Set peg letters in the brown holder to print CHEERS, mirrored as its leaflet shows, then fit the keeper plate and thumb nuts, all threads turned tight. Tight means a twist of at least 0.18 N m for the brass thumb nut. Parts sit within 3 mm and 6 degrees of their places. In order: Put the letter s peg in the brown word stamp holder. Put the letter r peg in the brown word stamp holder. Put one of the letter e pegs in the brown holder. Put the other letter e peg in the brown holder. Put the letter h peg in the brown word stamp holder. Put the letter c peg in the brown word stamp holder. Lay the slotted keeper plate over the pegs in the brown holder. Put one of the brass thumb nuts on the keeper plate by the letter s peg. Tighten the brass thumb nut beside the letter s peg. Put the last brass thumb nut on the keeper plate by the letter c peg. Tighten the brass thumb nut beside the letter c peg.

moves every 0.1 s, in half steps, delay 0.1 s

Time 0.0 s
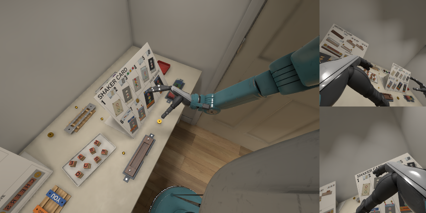C557 R502620334412528461453470583096t515488623i521606624m504606625e583555314 L471611207536525590593496464096t515512623i521394624m504394625e517557116

hold
Lm500502500
Li498500500m500519499
Li496500500m500544485
Li495500500m501555462
Lm502541456
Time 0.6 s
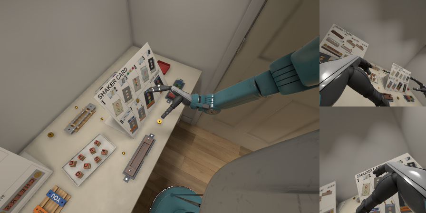C557 R502620334412528461453470583096t515488623i521606624m504606625e583555314 L471611207536525590593496464086t515512623i518395624m504427618e517557116

Li498500500
Lm501504487
Lm501501493
Li499501500m500500495
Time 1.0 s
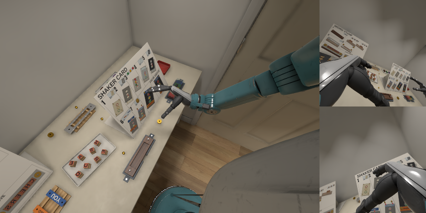C557 R502620334412528461453470583096t515488623i521606624m504606625e583555314 L471611207536525590593496464072t515512623i516395624m506456579e517557116

L497494496493498505500t500494501i499506501
L490486491478496512500t500489501i500511501
L485476484463494520500t500488501i500514501
L479468481454490528500t500487500i500513500
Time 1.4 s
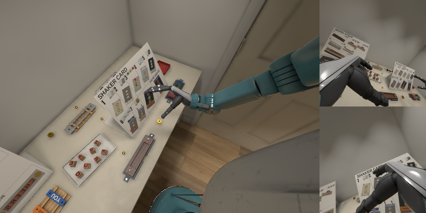C557 R502620334412528461453470583096t515488623i521606624m504606625e583555314 L469609206532536587594498466059t515504624i515404625m506456574e517555113

L476464480447488533500t500488500i500513500
L474460478445488534500t500487500i500512500
L471458474443486536500t500487500i500513500
L471460470443484536500t500489500i500511500
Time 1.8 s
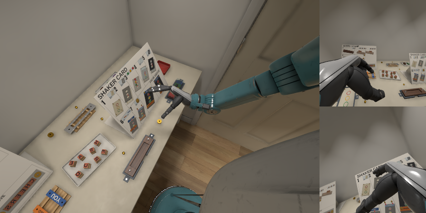C557 R502620334412527461453470583096t515488623i521606624m504606625e583555314 L463603201512572568596509473036t515489624i515420625m506456574e507540103

L468458467443484536500t500490500i500505500
L462452464443484536500t500501500i500501500
L452442455446484531500t501494499i501510498m500500499
L440434445454482526500t500499500i500503500m501500500
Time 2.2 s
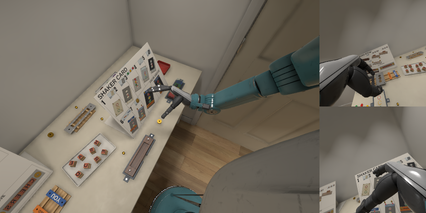C557 R502620334412527461453470583096t515488623i521606624m504606625e583555314 L455593192484593534594524477024t515481624i515427625m506456574e498530102

L429428439463484518500t500496500
L427424437469486507500t500491499i500506499m500500499e480444489
L424424436469486495500t501481496i502518495m500500497e473436496
L423424438461486486500t500501500i500498500m499500500e463436508
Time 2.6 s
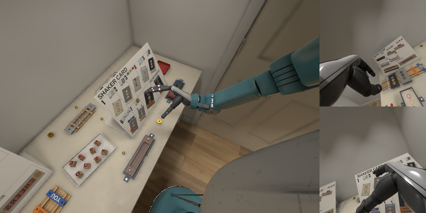C557 R502620334412528461453470583096t515488623i521606624m504606625e583555314 L440578178473596506594528480013t516474624i516435624m507456573e494521101

L428428443456486481500i499491502e454444526
L435436452456486477500t499510502m500500502e449446535
L447448460460488478500e454458538
L459460470466490481500
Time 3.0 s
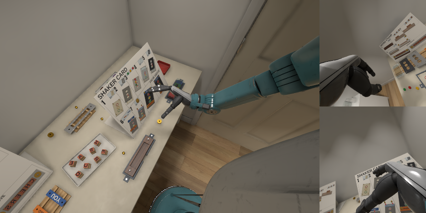C557 R502620334412528461453470583096t515488623i521606624m504606625e583555314 L426564165487596475598509484017t515476624i515431625m506456574e485509105

L475476482478494487500
L488488492489496496500
hold
hold
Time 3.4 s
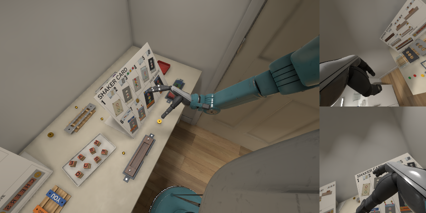C557 R502620334412528461453470583096t515488623i521606624m504606625e583555314 L422559161495592461599500488018t515477624i515430625m506456574e479505111

hold
B500500499
B500499494
B501497485
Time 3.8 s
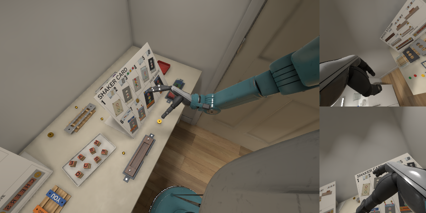C557 R502620334412528461454470583096t515488623i521606624m504606625e583555314 L422559162495592461599500488018t515477624i515430625m506456574e479505111

B502496474
B503494463
B503493454
B503492446
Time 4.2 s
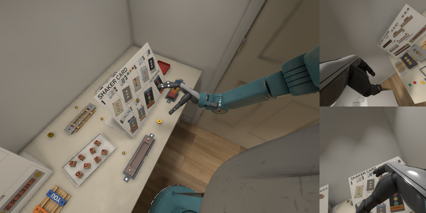C557 R513620340409528469461470587096t515488623i521606624m504606625e590555313 L416559176492592462598500479018t515477624i515430625m506456574e471505118

L502500500 B503490439
L502500500 B504489433
B505488429
B505488425
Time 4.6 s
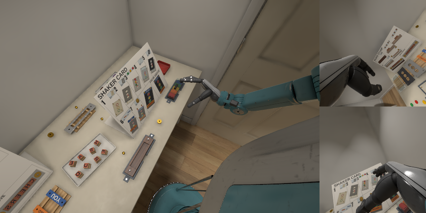C557 R537620350405528487479470593096t515488623i521606624m504606625e606555309 L410559207484592464592500460018t515477624i515430625m506456574e453505139

B504488423
B504488423
B504488424
B504488426
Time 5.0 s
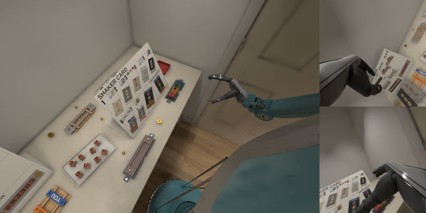C557 R567620355404528510501470595096t515488623i521606624m504606625e625555299 L411560246476592469580500440018t515477624i515430625m506456574e436505170

B504488429
B504489434
B504491441
B503492449
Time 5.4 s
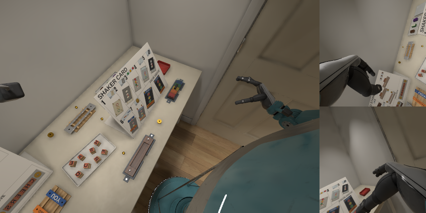C557 R595620353409528530522470593096t515488623i521606624m504606625e640555286 L420560281470592475565500424018t515477624i515430625m506456574e428505201

B503493457
B502495466
B502497476
B501498487
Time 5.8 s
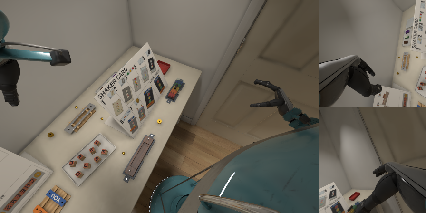C557 R611620350413528541533470589096t515488623i521606624m504606625e648555276 L428560299467592478555500417018t515477624i515430625m506456574e426505221

hold
hold
B500500500
R500502500 L500502500
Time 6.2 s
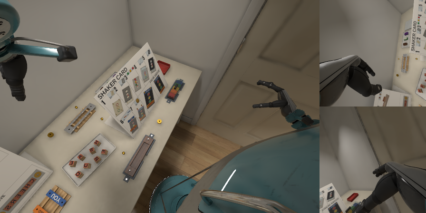C557 R613620349414528543534470589096t515488623i521606624m504606625e649555274 L429559301467592479554500416018t515477624i515430625m506456574e426505225

R500508500e500508500 L500508500e500518500
R500516500e500516498 L500516500e502534498
R500524500e500524498 L500524500e502544498
R500528500e500530498 L500528500e502548498
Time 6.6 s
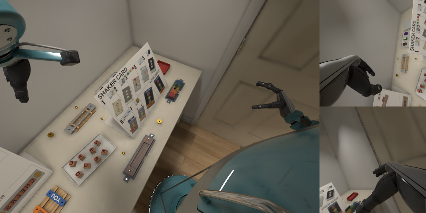C557 R613623349414528543534470589096t515488623i521606624m504606625e649557274 L429562301467592479554500416018t515477624i515430625m506456574e426508224

R500536500e500536500 L500536500e502552500
R500542500e498542500 L500542500e502556500
R500548502e494546503 L500548500e502560500
R500550502e493548505 L500550500e502562500
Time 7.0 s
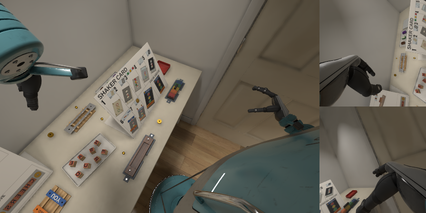C557 R613631349414527543534470589096t515488623i521606624m504606625e649565274 L429570301467592479554500416018t515477624i515430625m506456574e427519224

R500548500e494546503 L500550500e502558500
R500546498e496544501 L500546500e502554500
R500544500e498542500 L500542502e500552500
R500544500e500542500 L500542500e500552502
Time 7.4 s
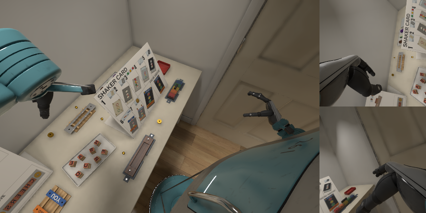C557 R613641349414528543534470589096t515488623i521606624m504606625e647575275 L429580301467592479554500416018t515477624i515430625m506456574e427532224

R500542500e502542500 L500542500e500552500
R500542500e500542500 L500544500e500554500
R500544500e498542500 L500546500e500554502
R500544500e500542500 L500544500e500552502
